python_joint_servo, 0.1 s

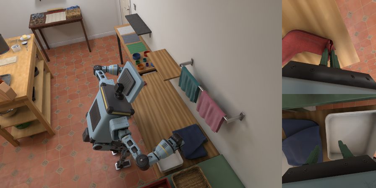R joints 115 83 -72 101 -92 91 -83, 477 -514 891, 14 0 -99, -97 -18 -14, 60. L joints 114 106 -93 118 88 -75 -121, 327 536 785, 5 -4 -100, -73 68 -7, 8. Torso joints 316. Base. Camera 17 -1094 2349, 19 65 -73, 94 -33 -4
right.servo_j([1.999, 1.446, -1.264, 1.762, -1.606, 1.594, -1.441])
right.gripper.move(0.060)
left.servo_j([1.989, 1.848, -1.628, 2.060, 1.544, -1.308, -2.106])
left.gripper.move(0.008)
torso.move(0.316)
base.move(0.000, 0.000, 0.000)

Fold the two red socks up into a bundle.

left.servo_j([1.990, 1.823, -1.588, 2.073, 1.534, -1.378, -2.041])
left.gripper.move(0.009)
